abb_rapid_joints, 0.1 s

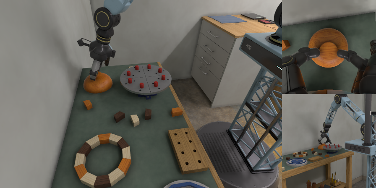R joints 1 48 -9 92 18 21 74, 881 -101 68, 35 -4 -94, -11 -99 0, 42, tips 0 -35 158, 30 113 166, 0 31 160, -30 114 166. Torso joints 555. Base. Camera 693 597 490, -4 -78 -63, -100 6 -1
MoveAbsJ [1.0,47.9,-8.9,91.9,18.3,20.8,74.5], vmax, fine, tool0;
g_MoveTo 42.3;
Set_thumb [0.0,-35.1,158.4];
Set_index [30.3,112.9,165.9];
Set_middle [0.0,30.5,160.3];
Set_ring [-30.3,114.0,165.9];
Set_torso [554.9];
Set_base [0.0,0.0,0.0];

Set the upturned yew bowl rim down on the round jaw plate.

MoveAbsJ [0.9,47.3,-9.0,92.0,18.3,21.3,74.5], vmax, fine, tool0;
g_MoveTo 27.6;
Set_thumb [0.0,-29.1,155.4];
Set_index [30.3,106.9,169.9];
Set_middle [0.0,21.5,157.3];
Set_ring [-30.3,114.1,164.9];
